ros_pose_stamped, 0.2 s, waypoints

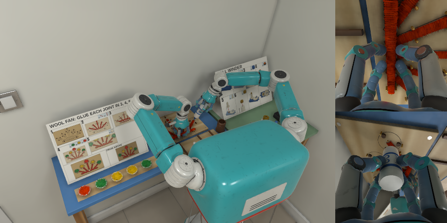R 503 -90 907, 11 39 -92, -83 54 13, 26, tips 0 -20 123, 20 0 123, 0 20 123, -20 0 123. L 438 71 828, 0 0 -100, 63 77 0, 24, tips 0 18 123, 19 0 123, 0 -19 124, -19 0 124. Base. Camera -418 555 1834, 69 -32 -65, -41 -91 2
right_pose: {position: {x: 0.5030, y: -0.0900, z: 0.9066}, orientation: {x: -0.456, y: 0.866, z: 0.149, w: 0.140}}
right_gripper: {position: 0.0265}
right_thumb: {thumb_x: 0.0000, thumb_y: -0.0201, thumb_z: 0.1228}
right_index: {index_x: 0.0198, index_y: 0.0000, index_z: 0.1231}
right_middle: {middle_x: 0.0000, middle_y: 0.0198, middle_z: 0.1232}
right_ring: {ring_x: -0.0200, ring_y: 0.0000, ring_z: 0.1233}
left_pose: {position: {x: 0.4380, y: 0.0709, z: 0.8281}, orientation: {x: 0.336, y: 0.942, z: 0.000, w: 0.001}}
left_gripper: {position: 0.0238}
left_thumb: {thumb_x: 0.0000, thumb_y: 0.0183, thumb_z: 0.1233}
left_index: {index_x: 0.0186, index_y: 0.0000, index_z: 0.1229}
left_middle: {middle_x: 0.0000, middle_y: -0.0189, middle_z: 0.1236}
left_ring: {ring_x: -0.0187, ring_y: 0.0000, ring_z: 0.1239}
base: {forward: 0.0000, left: 0.0000, turn_left: 0.000}

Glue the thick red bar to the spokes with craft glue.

right_pose: {position: {x: 0.5039, y: -0.0900, z: 0.9001}, orientation: {x: -0.456, y: 0.866, z: 0.149, w: 0.143}}
right_gripper: {position: 0.0118}
right_thumb: {thumb_x: 0.0000, thumb_y: -0.0094, thumb_z: 0.1177}
right_index: {index_x: 0.0028, index_y: 0.0030, index_z: 0.1151}
right_middle: {middle_x: 0.0000, middle_y: 0.0018, middle_z: 0.1142}
right_ring: {ring_x: -0.0030, ring_y: 0.0030, ring_z: 0.1151}
left_pose: {position: {x: 0.4375, y: 0.0708, z: 0.8337}, orientation: {x: 0.336, y: 0.942, z: 0.000, w: 0.002}}
left_gripper: {position: 0.0326}
left_thumb: {thumb_x: 0.0000, thumb_y: 0.0233, thumb_z: 0.1233}
left_index: {index_x: 0.0236, index_y: 0.0000, index_z: 0.1229}
left_middle: {middle_x: 0.0000, middle_y: -0.0239, middle_z: 0.1236}
left_ring: {ring_x: -0.0237, ring_y: 0.0000, ring_z: 0.1239}
base: {forward: -0.0001, left: 0.0000, turn_left: 0.000}
